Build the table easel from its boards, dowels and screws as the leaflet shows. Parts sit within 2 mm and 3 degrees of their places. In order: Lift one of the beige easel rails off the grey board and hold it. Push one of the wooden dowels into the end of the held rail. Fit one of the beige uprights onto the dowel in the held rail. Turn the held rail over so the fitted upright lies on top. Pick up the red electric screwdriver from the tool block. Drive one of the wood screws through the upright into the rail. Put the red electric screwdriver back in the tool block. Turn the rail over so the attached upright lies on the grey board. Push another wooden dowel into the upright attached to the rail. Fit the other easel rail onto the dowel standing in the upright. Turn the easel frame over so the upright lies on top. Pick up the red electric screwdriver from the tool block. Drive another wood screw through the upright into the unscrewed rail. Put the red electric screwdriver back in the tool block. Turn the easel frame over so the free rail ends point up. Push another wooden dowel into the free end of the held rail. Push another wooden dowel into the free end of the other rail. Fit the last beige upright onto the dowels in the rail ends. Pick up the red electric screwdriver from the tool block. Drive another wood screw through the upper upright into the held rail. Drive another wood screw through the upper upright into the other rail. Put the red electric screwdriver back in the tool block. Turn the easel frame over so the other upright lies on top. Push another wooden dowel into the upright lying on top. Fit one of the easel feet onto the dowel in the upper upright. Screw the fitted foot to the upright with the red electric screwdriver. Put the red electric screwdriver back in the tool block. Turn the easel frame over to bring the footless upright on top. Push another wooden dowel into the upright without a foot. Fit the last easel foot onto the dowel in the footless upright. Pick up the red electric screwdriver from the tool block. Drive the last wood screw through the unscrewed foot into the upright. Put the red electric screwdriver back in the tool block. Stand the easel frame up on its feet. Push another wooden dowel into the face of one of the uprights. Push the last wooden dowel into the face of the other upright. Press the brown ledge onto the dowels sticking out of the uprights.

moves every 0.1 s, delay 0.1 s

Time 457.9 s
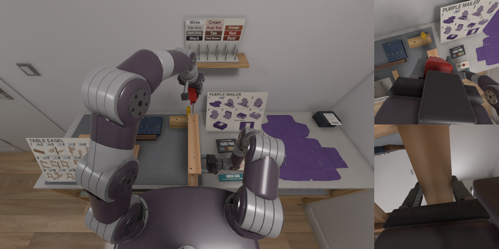C554 R505695327400501499501501400070e563626325 L509614383520588543591499459046e469543297 E499553

L500504498
L499500498
L499499498
hold
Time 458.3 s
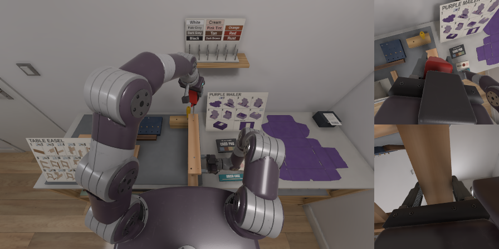C554 R506695327400501499501501400070e564626325 L510615383521588543591499458046e469544297 E499553

hold
hold
hold
hold
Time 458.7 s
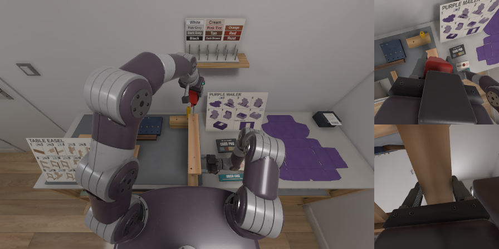C554 R506695326400501499501501400070e564626325 L510616383521588543591499458046e469544297 E499553

hold
hold
hold
hold
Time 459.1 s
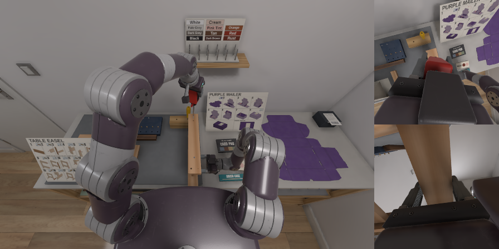C554 R506695327400501499501501400070e564626325 L510616383521588543591499458046e469544297 E499553

L500500498
L500502499
L500504499500500501500
L500504499
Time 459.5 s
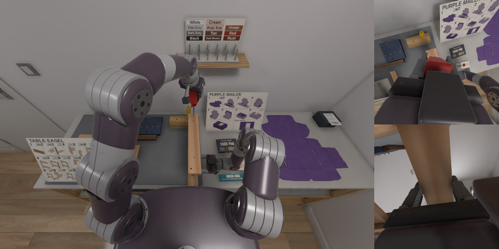C554 R506695327400501499501501400070e564626325 L510617383520588543591499459046e470544298 E499553

L499504498
L499504498
L499504498
L499504498
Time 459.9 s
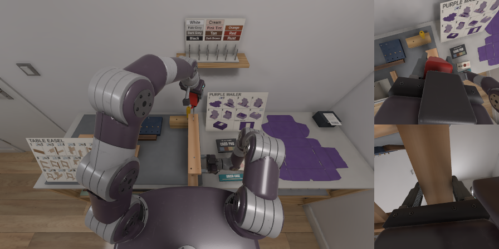C554 R506695327400501499501501400070e564626325 L510619383520588543591500459046e470544298 E499553

L499504499
L499504499
L499503498
L499503498
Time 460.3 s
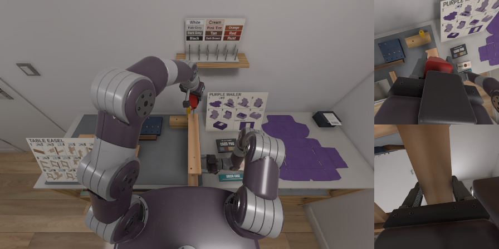C554 R506695326400501499501501400070e564626325 L510622383520588543591500459046e470545299 E499553

L499503499
L499503499
L499502498
L499501498
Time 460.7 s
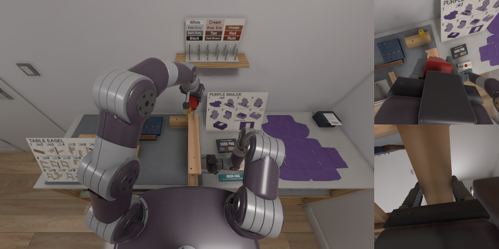C554 R506695326400501499501501400070e564626325 L510624383520588543591500459046e471546299 E499553

L499501498
L499502498
L499502498
L500503499
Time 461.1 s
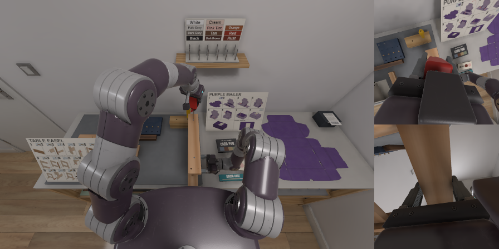C554 R506695327400501499501501400070e564626325 L510625383520588543591500458046e471546300 E499553

L499498499
hold
L499498499
hold
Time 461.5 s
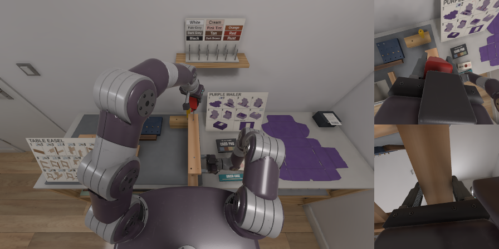C554 R506695326400501499501501400070e564626325 L510625383520588543591499459046e471546300 E499553

hold
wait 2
L499499498
L499501498
L499504498
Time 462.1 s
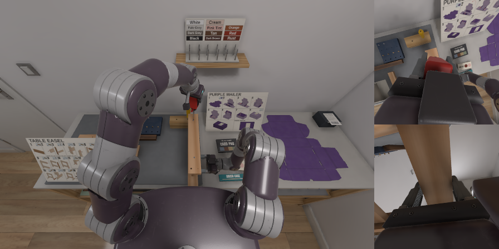C554 R506695327400501499501501400070e564626325 L510625383520588543591500459046e471546300 E499553

L498507497
L498509497
hold
L498510498
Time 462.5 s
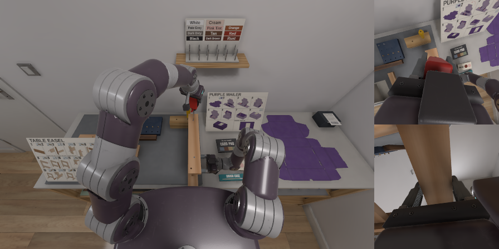C554 R506695327400501499501501400070e564626326 L510625383520588544591500459046e471546300 E499553

L498511498
hold
hold
hold
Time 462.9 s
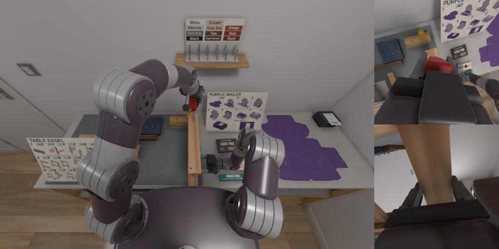C554 R506695327400501499501501400070e564626326 L510625383520587544591499459046e471546300 E499553

hold
L499510498
hold
L499510498
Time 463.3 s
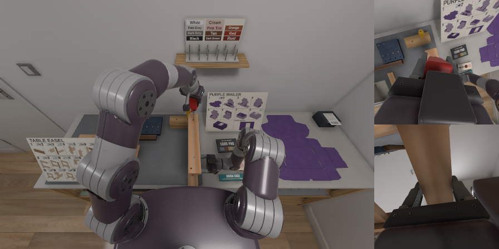C554 R506695327400501499501501400070e564626326 L510626383520587544591500459046e471546300 E499553

hold
L498510498
L498510498
L499510498
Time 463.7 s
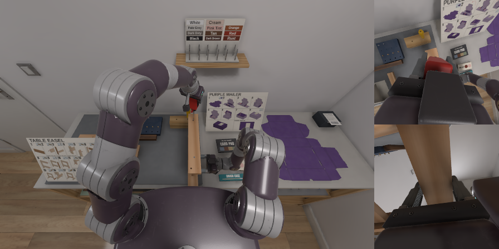C554 R506695327400501499501501400070e564626326 L510626383520587544591499459046e471546300 E499553

L499510498
hold
L498510498
L499510498
